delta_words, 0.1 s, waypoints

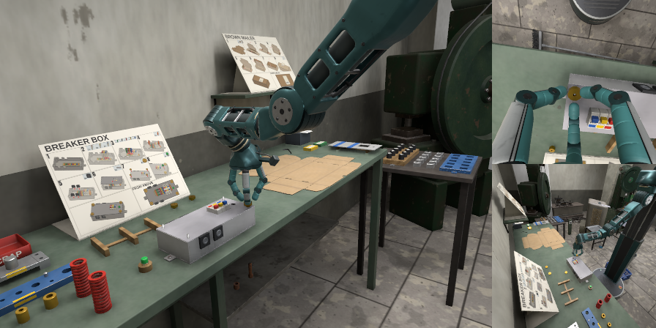R -14 346 882, 0 100 0, -88 1 -48, 25, tips 0 -22 151, 17 10 150, -17 10 151. Base. Camera 433, -1 27 96, 100 6 0

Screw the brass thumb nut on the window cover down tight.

R left 12 up 27 near 6 tipaway 0 open 2t500499500i502501501m498501500 B500500500
